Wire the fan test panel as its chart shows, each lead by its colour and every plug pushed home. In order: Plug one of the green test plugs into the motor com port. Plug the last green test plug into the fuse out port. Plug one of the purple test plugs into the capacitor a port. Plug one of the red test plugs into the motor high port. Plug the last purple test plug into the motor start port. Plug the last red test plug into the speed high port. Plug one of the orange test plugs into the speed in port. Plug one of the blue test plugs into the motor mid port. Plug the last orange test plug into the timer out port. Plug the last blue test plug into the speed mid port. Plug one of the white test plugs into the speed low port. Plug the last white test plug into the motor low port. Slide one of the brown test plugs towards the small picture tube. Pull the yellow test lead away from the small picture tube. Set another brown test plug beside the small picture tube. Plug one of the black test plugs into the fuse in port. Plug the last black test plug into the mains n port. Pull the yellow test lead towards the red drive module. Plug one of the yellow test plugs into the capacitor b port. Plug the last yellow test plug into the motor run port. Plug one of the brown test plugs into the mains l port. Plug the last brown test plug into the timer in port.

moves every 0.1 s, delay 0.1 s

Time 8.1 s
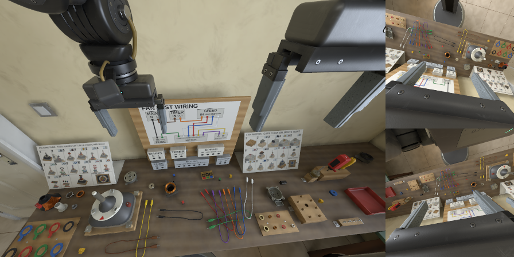C542 R538532290500600500400500493110e600475278 L468556311500600500400500493110e407485290

R495515506500509501460e505504504 L494506502500490500500e495496493
R492527511499516502460e505508513 L490510504501482499500e491496490
R490536515498521503460e504515525 L487514505501475499500e487501494
R489544518498525503460e502521535 L485517506501470498500e484508501
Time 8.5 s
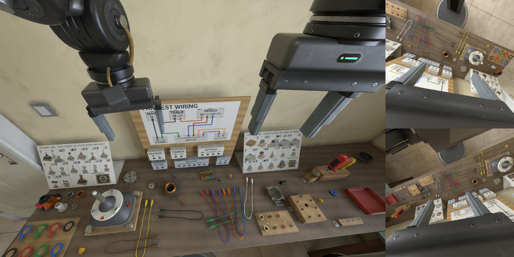C542 R536538292498600500400499506077e602477280 L466558312500600500402500479110e406484288

R488548520498528504465e499524539 L484519507500467498500e482513506
R487549520498529504500e497524538 L483520507500467498500e481514506
R487549518497530504500e495526536 L482520506500466498500
R488549516496530504500e493527534 L483519505500466498500
